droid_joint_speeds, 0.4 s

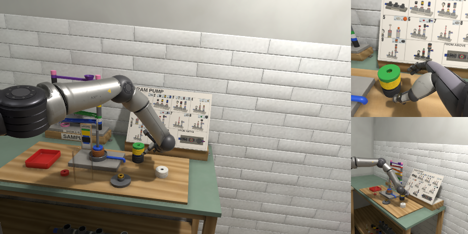R joints 106 57 -32 68 -76 60 100, 393 -569 85, 50 49 -72, 71 -71 0, 66, tips 13 0 105, 20 79 106, 6 79 105, -8 34 55. Torso joints 800. Base. Camera -521 -266 611, 85 -40 -34, -40 -91 9

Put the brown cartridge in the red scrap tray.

[0.66, -0.56, -0.57, 0.75, -0.05, 0.10, -0.21, 0.18, 0.000, 0.000, 0.000, 0.000, 0.000, 0.000, 0.000, 0.000, 0.000, 0.000, 0.000, 0.000, 0.000, 0.000, 0.000, 0.000]
